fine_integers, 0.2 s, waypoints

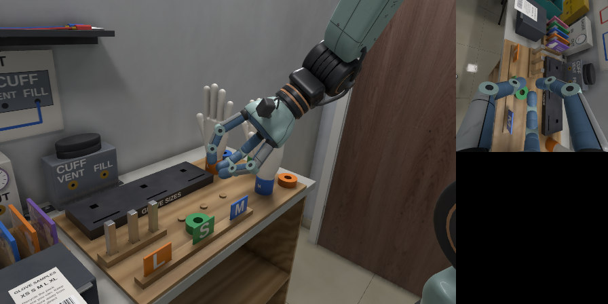R 360 -35 183, 47 57 -68, 87 -44 23, 18, tips 0 -20 146, 14 8 145, -14 8 145. Camera 83 372 424, 50 -77 -40, -82 -57 7
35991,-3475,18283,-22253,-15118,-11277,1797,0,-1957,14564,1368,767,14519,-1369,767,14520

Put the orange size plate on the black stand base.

37277,-1085,15974,-22657,-15909,-10454,2398,0,-1957,14664,1768,967,14619,-1769,967,14620
